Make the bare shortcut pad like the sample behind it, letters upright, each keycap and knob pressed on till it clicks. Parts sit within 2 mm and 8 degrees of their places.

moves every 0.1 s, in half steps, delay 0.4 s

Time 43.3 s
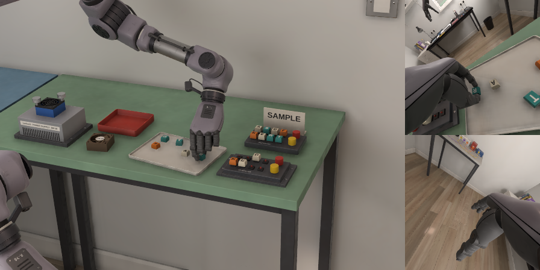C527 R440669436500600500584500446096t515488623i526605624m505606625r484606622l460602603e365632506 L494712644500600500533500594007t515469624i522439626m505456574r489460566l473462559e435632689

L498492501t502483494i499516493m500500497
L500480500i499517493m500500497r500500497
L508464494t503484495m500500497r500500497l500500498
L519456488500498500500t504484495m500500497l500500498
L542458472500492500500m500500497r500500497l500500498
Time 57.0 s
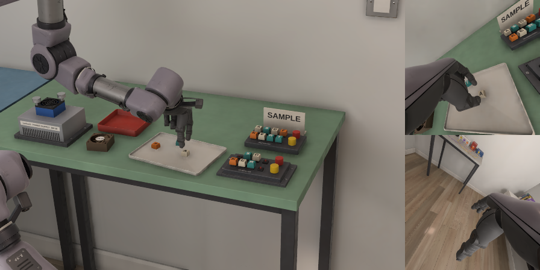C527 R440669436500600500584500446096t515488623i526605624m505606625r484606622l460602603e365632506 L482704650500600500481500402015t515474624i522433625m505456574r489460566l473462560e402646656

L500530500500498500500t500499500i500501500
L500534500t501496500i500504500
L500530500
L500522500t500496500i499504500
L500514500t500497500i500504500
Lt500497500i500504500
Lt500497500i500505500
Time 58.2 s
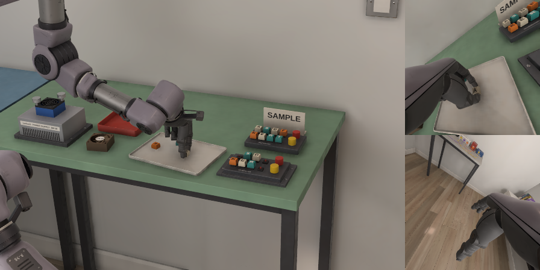C527 R440669436500600500584500446096t515488623i526605624m505606625r484606622l460602603e365632506 L482712650500600500482500402006t515469624i522440626m505456574r489460566l473462560e403646655

L519456492t503484495m500500497r500500497l500500498
L546460481500498500500m500500497l500500498
L572470472m500500497r500500497l500500498
L591482467500496500500
L597492465t504485495m500500497r500499497l500499498
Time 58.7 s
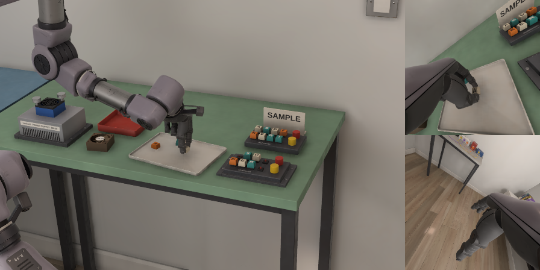C527 R440669436500600500584500446096t515488623i526605624m505606625r484606622l460602603e365632506 L483706650500600500482500402004t513468624i521441625m505456570r489460562l473462556e404646655

L597502465500496500500
L590506465m500500497l500499498
L566506474m500499498r500499499l500499498
L543506484
L518506494499498498500
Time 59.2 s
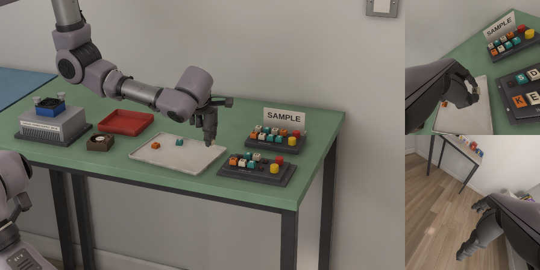C527 R440669436500600500584500446096t515488623i526605624m505606625r484606622l460602603e365632507 L504701642500600500485500401004t513467624i521441625m505456566r488459558l473462553e427646645

L506502498t505485495m500500499r500499499l500499499
L500500500500500500500
hold
L500500500
L498508501500498500500
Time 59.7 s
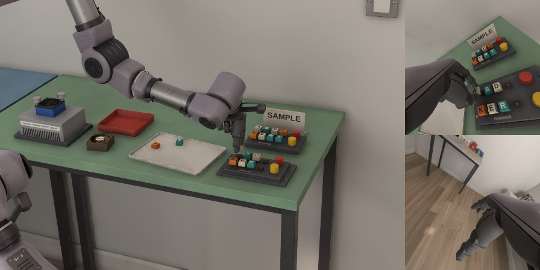C527 R440669436500600500584500446096t515488623i526605624m505606625r484606622l460602603e365632506 L517703637500600500486500401004t514467624i521441625m505455563r488458556l472461551e437643639

L500516503500496500500
L500516503
L501512502
L498512501
L500508500
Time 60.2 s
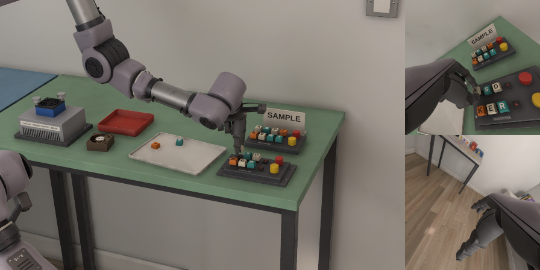C527 R440669436500600500584500446096t515488623i526605624m505606625r484606622l460602603e365632506 L517704637500600500488500401004t515468624i521441625m505455562r488457556l472460551e438643639

L499506498
L500506500
hold
hold
hold
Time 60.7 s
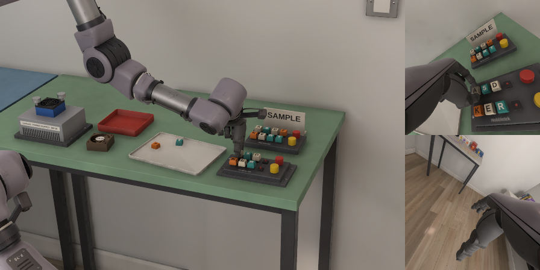C527 R440669436500600500584500446096t515488623i526605624m505606625r484606622l460602603e365632506 L517707637500600500488500401004t515468624i521441625m505455562r488457556l472460551e438642638

L500500500t501492498i499508498
Lt499500500i500501500
L498500501t500501500i500499500
L498500501
Lt501501500i500499500
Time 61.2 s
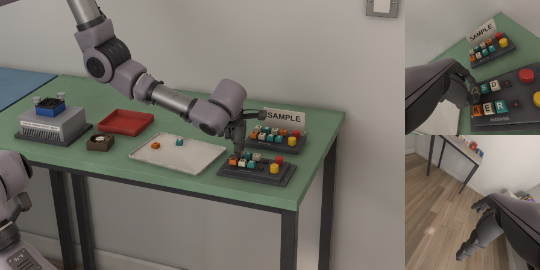C527 R440669436500600500584500446096t515488623i526605624m505606625r484606622l460602603e365632506 L517707637500600500488500401005t515468624i522441625m505455562r488457556l472460551e438642638

Li500499500
Lt500503500i500497500
Lt500503500
Lm500500501r500500501
L500496500i500498500m500501505r500502505l500501504
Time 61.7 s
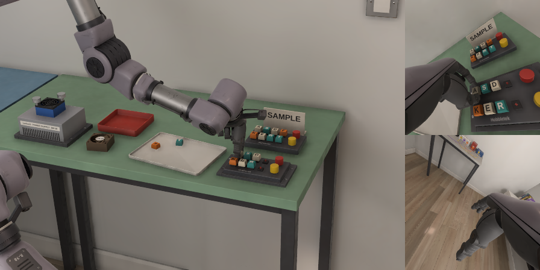C527 R440669436500600500584500446096t515488623i526605624m505606625r484606622l460602603e365632506 L517707637500600500488500401008t515470624i522439625m505455562r488457556l472460551e438642638

L500490500m500502507r500501505
L500484500i500498500m500502508r500501505l500501504
L498484501m500500506r500501505l500501504
L492486503m500499504r500501505l500501504
L476484511500504500500m500499503l500501504
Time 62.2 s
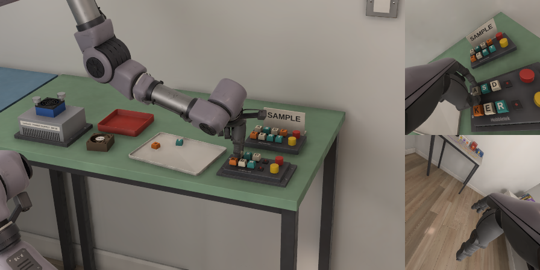C527 R440669436500600500584500446096t515488623i526605624m505606625r484606622l460602603e365632506 L517706637500600500488500401012t515473624i522436625m505456565r488459559l472460553e438643639

L455484520502506499500t500501500i500499500
L432492530500508500500
L417498537500508500500
L412500541500510500500
L414500539500510500500
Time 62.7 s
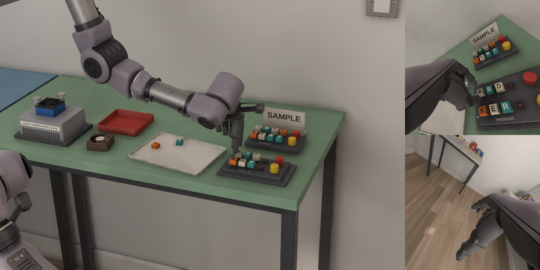C527 R440669436500600500584500446096t515488623i526605624m505606625r484606622l460602603e365632506 L514702639500600500486500401013t515473624i522434625m505456574r489460565l473462559e432645643

L412500541500510500500
L414502539501510502500
L411502539501510502500
L413502538500510500500
L416506538500510500500
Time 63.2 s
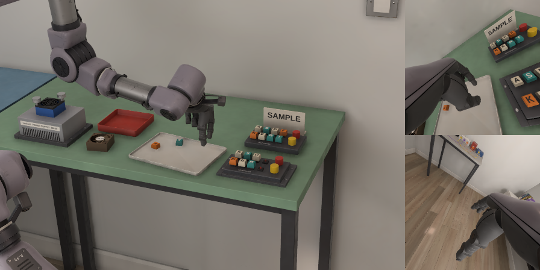C527 R440669436500600500584500446096t515488623i526605624m505606625r484606622l460602603e365632506 L492701649500600500478500403014t515474624i522433625m505456574r489460566l473462559e408646657

L422510536500508500500
L441512526500506500500
L462510517500504500500
L483506508
hold
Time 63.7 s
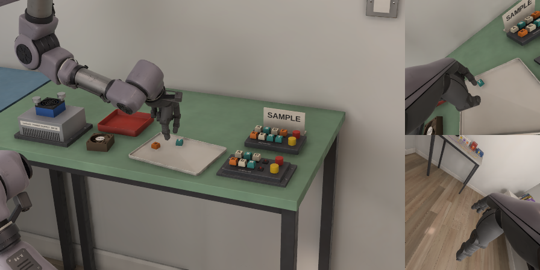C527 R440669436500600500584500446096t515488623i526605624m505606625r484606622l460602603e365632506 L468702659500600500468500405014t515474624i522433625m505456574r489460566l473462559e384640668

hold
hold
L500516500
L500532500t500499500i500501500
L500534500t500496500i499504500
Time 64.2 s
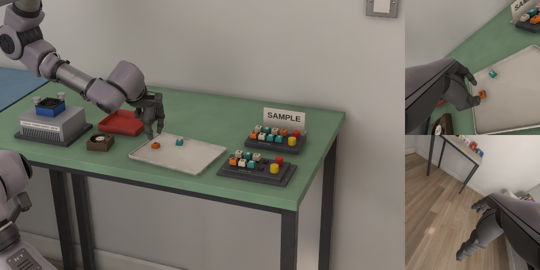C527 R440669436500600500584500446096t515488623i526605624m505606625r484606622l460602603e365632506 L461704662500600500466500406014t515474624i522433625m505456574r489460566l473462559e379637670

L500530500
L500522500t500496500i499505500
L502514499t500497500i499505500
Lt500497500i499505500
Lt500501500i500501500
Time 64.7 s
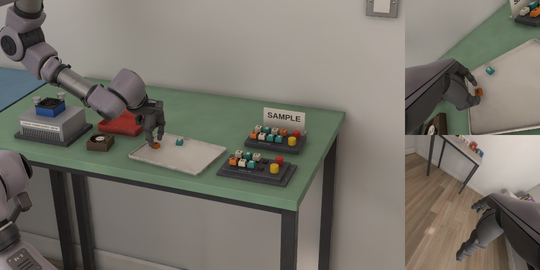C527 R440669436500600500584500446096t515488623i526605624m505606625r484606622l460602603e365632506 L461711663500600500466500406009t515470624i522437625m505456574r489460566l473462559e380638669

Lt501494499i499506498m500500499r500500499l500500499
L498500501t502488496i499512495m500500497r500500497l500500497
L498490501t502483495i499515494
L500478500500502500500m500500497r500500497
L506464498500506500500t503484495i499516494m500500497r500500497l500500498
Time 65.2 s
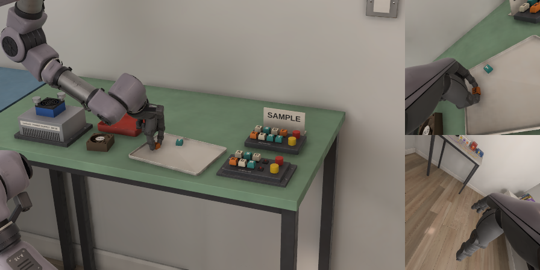C527 R440669436500600500584500446096t515488623i526605624m505606625r484606622l460602603e365632506 L462712662500600500466500406006t514469624i522440626m505456574r489460566l473462559e381638668

L512456496500512500500m500500497l500500498
L524460489500528500500m500500497r500500497l500500498
L538468483500544500500m500500497l500499498
L551482478500556500500m500500497r500499497l500499498
L554494475500562500500
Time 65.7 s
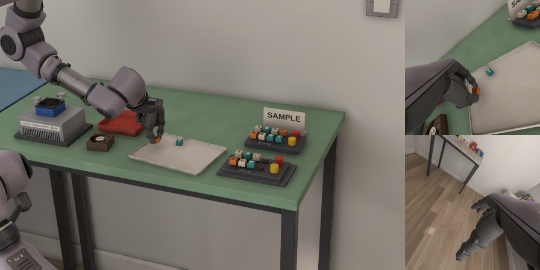C527 R440669436500600500584500446096t515488623i526605624m505606625r484606622l460602603e365632506 L463704662500600500460500408003t513467624i521442625m505456569r489460560l473462555e379637670

L556498474500566500500t505484495m500500497r500499498l500499498
L556500474500564500500
L557500476499562498500
L557500476499566498500m500499499r500499499l500499499
L556500477499566498500
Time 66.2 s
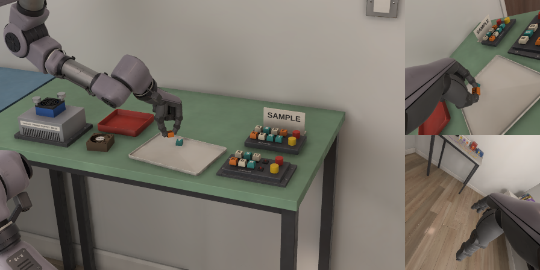C527 R440669436500600500584500446096t515488623i526605624m505606625r484606622l460602603e365632506 L477701656499600501418500442004t514467624i521442625m505456564r488459557l472461552e383637675

L556500474499564498500
L556498474498562501500
L554500475498564501500
L557500476499564498500
L556500477499564498500
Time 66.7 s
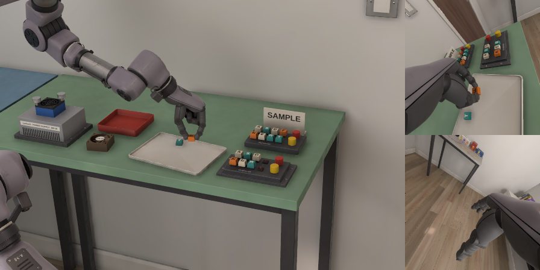C527 R440669436500600500584500446096t515488623i526605624m505606625r484606622l460602603e365632506 L492701649500600500400500499004t514468624i521441625m505455563r488458556l472460551e395636685

L554498475500562500500
L556498477500564500500
L556500477500564500500
L556500477500564500500
L556500474500566500500
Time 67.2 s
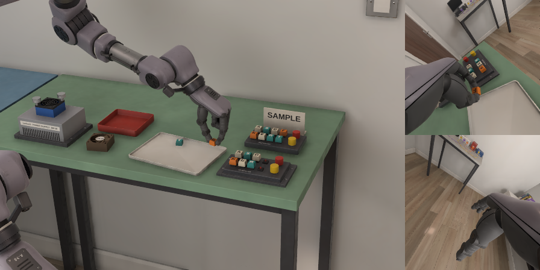C527 R440669436500600500584500446096t515488623i526605624m505606625r484606622l460602603e365632506 L507701642500600500417500555004t514468624i521441625m505455563r488458556l472460551e415634692

L557500473500564500500
L557500473500564500500
L554500475500564500500
L556502477500564500500
L553506477500560500500
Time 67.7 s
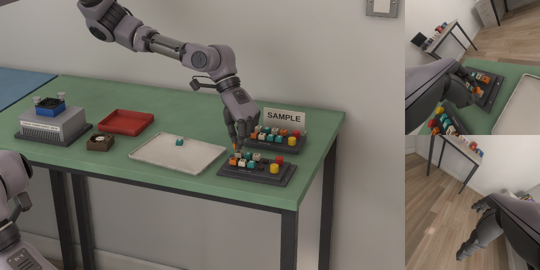C527 R440669436500600500584500446096t515488623i526605624m505606625r484606622l460602603e365632507 L521701636500600501456500590004t514467624i521441625m505455563r488458556l472460551e439633686

L538506480500546500500
L521506488501528502500
L509506498503512500500
L504502499502504499500
hold
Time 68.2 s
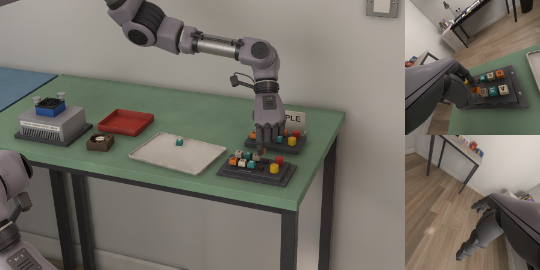C527 R440669436500600500584500446096t515488623i526605624m505606625r484606622l460602603e365632507 L535702629500600499510501599004t514467624i521441625m505455563r488458556l472460551e464628663

hold
L499508498500496500500
L499514498500494500500
L497516500
L500514500
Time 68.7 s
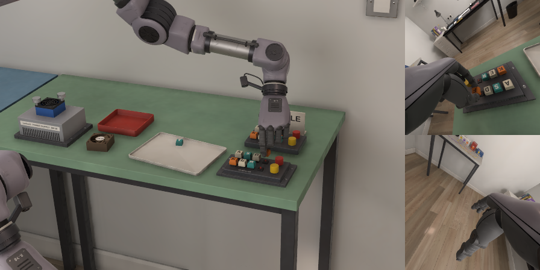C527 R440669436500600500584500446096t515488623i526605624m505606625r484606622l460602603e365632506 L535703629500600500514500599004t514467624i521441625m505455563r488458556l472460551e467626659

L500512500
L502508499
L502506499
L500506500
hold
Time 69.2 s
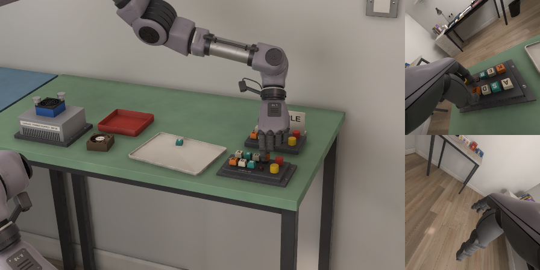C527 R440669436500600500584500446096t515488623i526605624m505606625r484606622l460602603e365632506 L535706629500600500512500599004t514467624i521441625m505455563r488458556l472460551e468625657

hold
L499500498t503488496i499512495
Lt501496499i500504499
L500500500t500501500i500499500
hold
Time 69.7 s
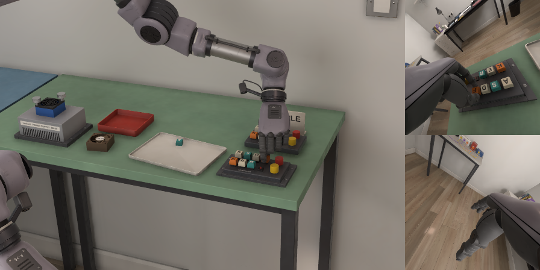C527 R440669436500600500584500446096t515488623i526605624m505606625r484606622l460602603e365632506 L535707629500600500512500599004t514468624i521441625m505455563r488458556l472460551e469625656

Li500499500
Lt500501500i500499500
Lt500503500i500497500
Lt500504500i500496500
Lm500500501r500500501
L500496500t500501500i500497500m500501505r500502505l500502504
L500490500t501500500m500500506r500501505l500501504
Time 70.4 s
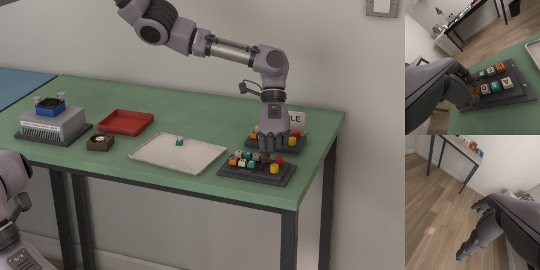C527 R440669436500600500584500446096t515488623i526605624m505606625r484606622l460602603e365632506 L535707629500600500512500599008t514470624i522439626m505455563r488458556l472460551e468625657

L498484501m500500506r500501505l500501504
L498484501m500500506r500501505l500501504
L494486505m500501505r500501505l500501504
L475486517500496500500l500501503
L453486531500494500500t500501500i500499500
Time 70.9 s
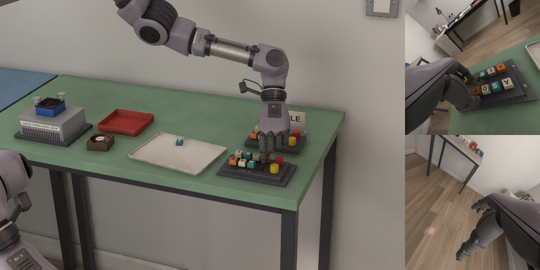C527 R440669436500600500584500446096t515488623i526605624m505606625r484606622l460602603e365632506 L535706629500600500512500599013t514473624i522434626m505456568r488459560l473461554e467626658

L430492547500494500500m500500501
L418496554498492501500i500499500l500500501
L410500557498492501500
L409500559498492501500
L410500557498492501500
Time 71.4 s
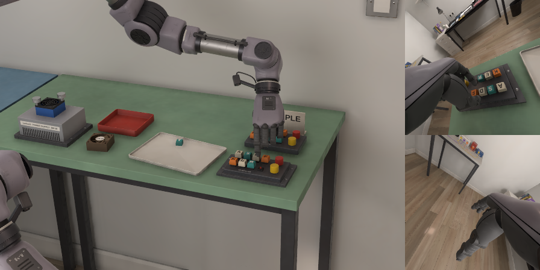C527 R440669436500600500584500446096t515488623i526605624m505606625r484606622l460602603e365632506 L526701635501600501508499600014t515474624i522434626m505457574r489460566l473462559e455630674

L412500559498490501500
L413502558498490501500
L410502557498492501500
L414506555500492500500
L423510550500492500500
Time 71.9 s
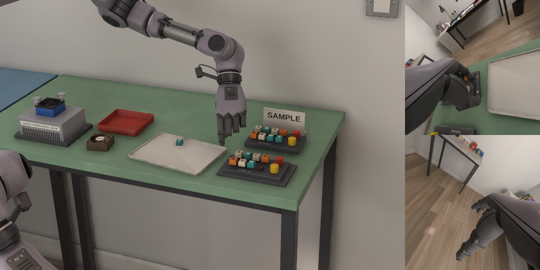C527 R440669436500600500584500446096t515488623i526605624m505606625r484606622l460602603e365632506 L505701649500600500501500600014t515474624i522433626m505457574r489460566l473462560e437620704

L441512538
L463510527498496501500
L484506512
L495502504501500502500
hold
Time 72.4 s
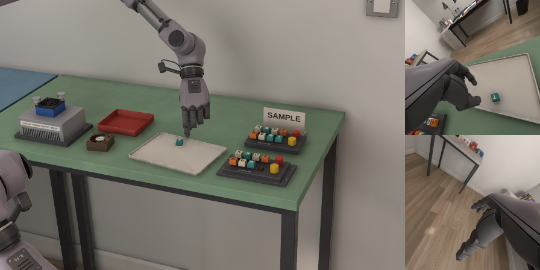C527 R440669436500600500584500446096t515488623i526605624m505606625r484606622l460602603e365632506 L482703664500600500493500600014t515474624i522433626m505457574r489460566l473462560e431601721

hold
L500516500
L500532500t500499500i500502500
L500538500t500496500i499505500
L500530500
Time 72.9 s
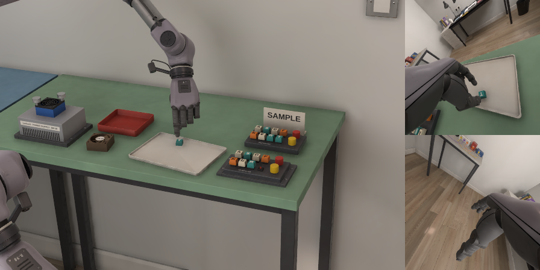C527 R440669436500600500584500446096t515488623i526605624m505606625r484606622l460602603e365632506 L479704666500600500492500600014t515474624i522433626m505457574r489460566l473462560e430599722

L500520500t500496500i499505500
L500514500t500496500i499505500
Li499505500
Lt501500500i500502500
L498502501t501493498i499507497m500500499r500500499l500500499
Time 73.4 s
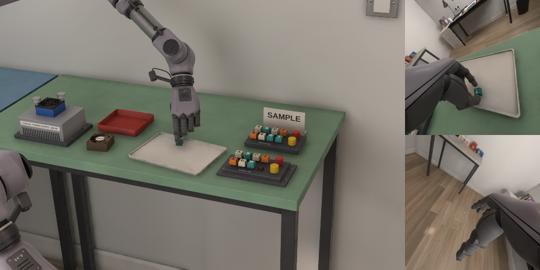C527 R440669436500600500584500446096t515488623i526605624m505606625r484606622l460602603e365632506 L479711666500600500492500600009t515471624i522438626m505457574r489460566l473462560e425610717

L498500501t502487496i499513495m500500497r500500497l500500497
L498490501t502483494i499516493
L503478500t502484495m500500497r500500497
L508464497500502500500t503484495i499516493m500500497r500500497l500500498
L515458486m500500497l500500498
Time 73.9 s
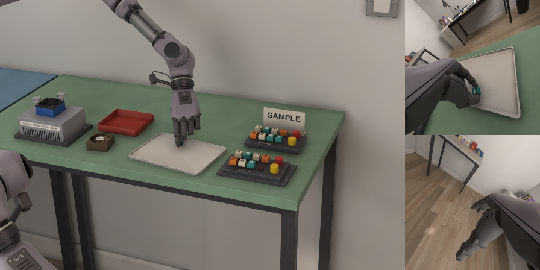C527 R440669436500600500584500446096t515488623i526605624m505606625r484606622l460602603e365632506 L479712666500600500492500600005t515469624i521441625m505457574r489460565l473462559e425610716

L534458468500504500500m500500497r500500497l500500498
L554468452500506500500i499515494m500500497l500500498
L570480437499508498500m500500497r500499497l500499498
L577494432500510500500
L577500432500510500500m500500497r500499498l500499498
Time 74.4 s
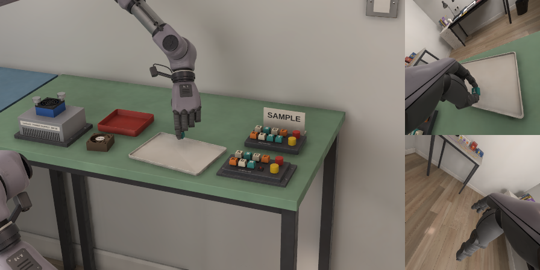C527 R440669436500600500584500446096t515488623i526605624m505606625r484606622l460602603e365632506 L481704664500600500493500600004t513468624i521442625m505457569r489460560l473462555e430603719

L578500431500508500500
L579500433500508500500
L578500431502510499500t505483495m500499499r500498499l500499499
L578500431500510497500
L580500430499508498500
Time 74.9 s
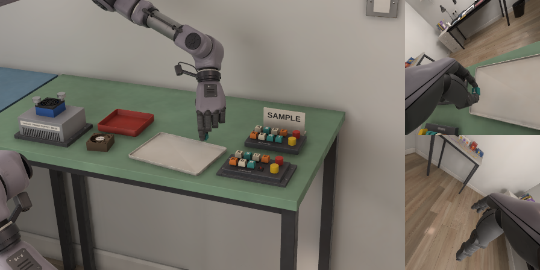C527 R440669436500600500584500446096t515488623i526605624m505606625r484606622l460602603e365632507 L500701647500600500501500600004t513468624i521442625m505456564r488459557l473461552e437624700

L578502434500508500500
L570504440502508499500
L553506454502506499500
L532506470502504499500
L516504488
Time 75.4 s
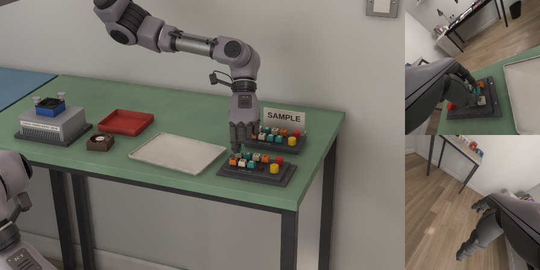C527 R440669436500600500584500446096t515488623i526605624m505606625r484606622l460602603e365632507 L523701627499600499510501599004t514468624i521442625m505456563r488457556l472460551e454633670

hold
hold
hold
L498508501500498500500
L497516500500496500500
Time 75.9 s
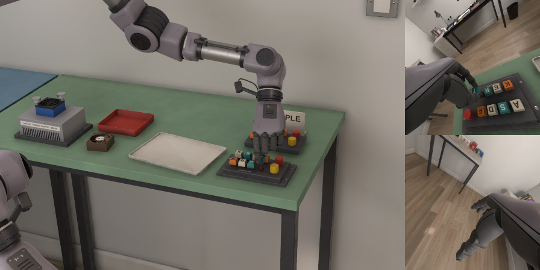C527 R440669436500600500584500446096t515488623i526605624m505606625r484606622l460602603e365632506 L531702620500600500514500599004t514468624i521442625m505456563r488457556l472460551e463630657

L497518500500496500500
L500514500
L500510500
L500508500
L500508500
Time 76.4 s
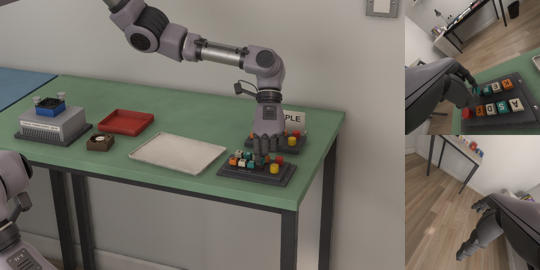C527 R440669436500600500584500446096t515488623i526605624m505606625r484606622l460602603e365632506 L531705620500600500512500599004t514468624i521442625m505456563r488457556l472460551e462630656

L500506500
hold
hold
Lt502492498i499508497
L500500500t501500500i500501500
